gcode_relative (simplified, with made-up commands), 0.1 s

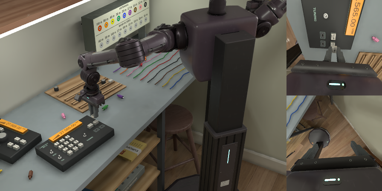R 325 -394 329, 0 0 -100, 0 -100 0, 110. L 117 555 94, 7 0 -100, 84 54 6, 15. Base. Camera -1244 736 1038, 81 -25 -53, -31 -95 -3

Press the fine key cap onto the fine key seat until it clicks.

T2 G91 G1 X-15.7 Y1.1 Z-1.4 A-0.4 B1.3 C-0.2 S0.0
